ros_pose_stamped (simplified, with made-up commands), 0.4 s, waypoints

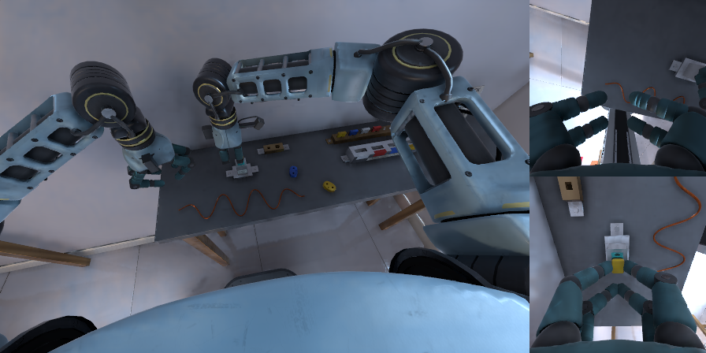R 460 21 933, 0 -1 -100, -100 -3 0, 8, tips 19 -12 129, 19 13 130, -19 4 130, -19 -5 130. L 391 171 975, 0 0 -100, 29 -96 0, 23, tips 19 20 109, 19 -20 109, -19 -20 109, -19 20 109. Base. Head -10 58. Camera 120 -11 1358, 52 -9 -85, -17 -98 0
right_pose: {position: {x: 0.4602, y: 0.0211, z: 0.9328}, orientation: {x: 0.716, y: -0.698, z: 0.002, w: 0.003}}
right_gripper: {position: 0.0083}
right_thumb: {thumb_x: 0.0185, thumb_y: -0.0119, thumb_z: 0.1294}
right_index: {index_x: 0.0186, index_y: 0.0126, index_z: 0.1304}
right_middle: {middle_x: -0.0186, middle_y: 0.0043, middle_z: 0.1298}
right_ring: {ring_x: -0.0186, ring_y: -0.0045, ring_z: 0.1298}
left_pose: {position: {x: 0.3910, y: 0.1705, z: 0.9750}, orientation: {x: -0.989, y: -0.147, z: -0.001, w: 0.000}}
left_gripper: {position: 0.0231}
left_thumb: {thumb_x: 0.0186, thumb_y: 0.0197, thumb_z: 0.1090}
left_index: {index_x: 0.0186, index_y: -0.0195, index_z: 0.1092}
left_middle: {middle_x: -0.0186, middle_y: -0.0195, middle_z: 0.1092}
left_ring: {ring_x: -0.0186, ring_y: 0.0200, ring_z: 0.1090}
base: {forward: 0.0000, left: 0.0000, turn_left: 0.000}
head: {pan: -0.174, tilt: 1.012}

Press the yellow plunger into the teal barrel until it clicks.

right_pose: {position: {x: 0.4607, y: 0.0201, z: 0.9201}, orientation: {x: 0.719, y: -0.695, z: 0.002, w: 0.002}}
right_gripper: {position: 0.0000}
right_thumb: {thumb_x: 0.0185, thumb_y: 0.0209, thumb_z: 0.1073}
right_index: {index_x: 0.0186, index_y: -0.0339, index_z: 0.0877}
right_middle: {middle_x: -0.0186, middle_y: -0.0380, middle_z: 0.0866}
right_ring: {ring_x: -0.0186, ring_y: 0.0379, ring_z: 0.0866}
left_pose: {position: {x: 0.3922, y: 0.1703, z: 0.9745}, orientation: {x: -0.989, y: -0.145, z: -0.001, w: 0.002}}
left_gripper: {position: 0.0234}
left_thumb: {thumb_x: 0.0186, thumb_y: 0.0199, thumb_z: 0.1090}
left_index: {index_x: 0.0186, index_y: -0.0198, index_z: 0.1093}
left_middle: {middle_x: -0.0186, middle_y: -0.0198, middle_z: 0.1093}
left_ring: {ring_x: -0.0186, ring_y: 0.0200, ring_z: 0.1092}
base: {forward: 0.0001, left: 0.0006, turn_left: 0.000}
head: {pan: -0.171, tilt: 1.011}
